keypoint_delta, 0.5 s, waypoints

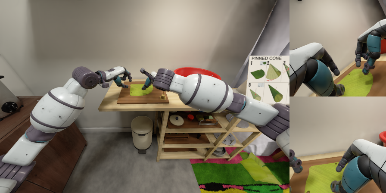R 3 323 581, -50 77 39, 39 -20 90, 15, tips 21 33 153, 23 82 154, 9 55 93. L -110 293 565, 40 81 43, -40 58 -71, 13, tips 21 -34 153, 23 -81 154, 8 -54 92. Base. Head 0 36. Camera 403, 0 58 81, 100 0 0

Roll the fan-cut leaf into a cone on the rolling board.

R500512501498501496502499504t500499500i500502500m500500500 L527533510461510507477509507t500501501i500498500m500500500 B500500500
